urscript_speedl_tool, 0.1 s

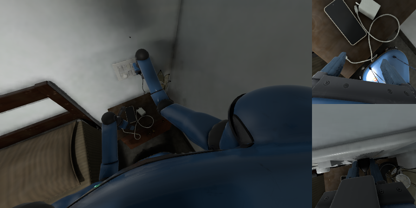R -128 534 645, -23 86 45, 89 0 45, 32. L -211 723 289, 17 96 22, 88 -5 -47, 94. Base. Camera 1426, 0 84 55, 100 0 0

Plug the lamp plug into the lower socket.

speedl(in_tool([0.000, 0.000, 0.000, 0.00, 0.00, 0.00]), a=5) # right
rq_move(138) # right
speedl(in_tool([0.000, 0.000, 0.000, 0.00, 0.00, 0.00]), a=5) # left
rq_move(0) # left
set_base([0.000, 0.000, 0.00])
